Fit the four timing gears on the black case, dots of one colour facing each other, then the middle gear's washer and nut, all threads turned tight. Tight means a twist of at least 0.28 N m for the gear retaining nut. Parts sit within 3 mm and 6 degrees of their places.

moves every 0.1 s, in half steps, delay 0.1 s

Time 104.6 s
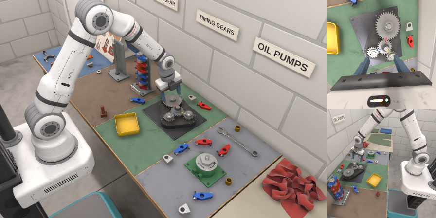C543 R508709502519597513582477552070e443588455

R467454476501464480500
R471462481498468483500
R477470484498474486500
R482476487498480489500
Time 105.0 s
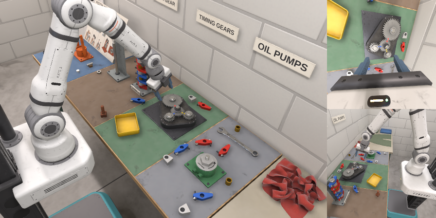C543 R501699497529594521560465572070e431579446

R488482490499486493500
R492488494499490496500
R496494496
hold
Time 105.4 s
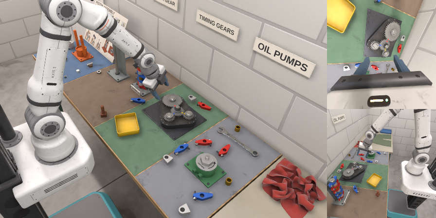C543 R498695495532592524549463579070e425576443

R500500500500500500500
R500500500
hold
hold
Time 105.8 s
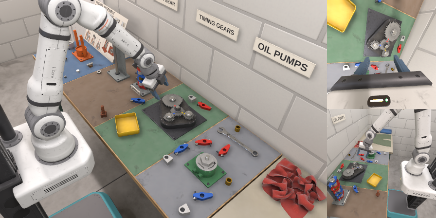C543 R498695495532592524548463579070e425576442

hold
hold
hold
hold
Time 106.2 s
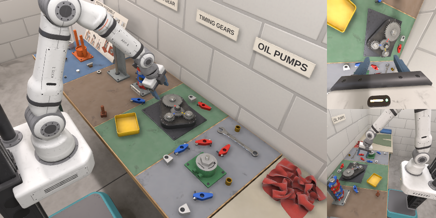C543 R498695494532592524549463579070e425576442

done
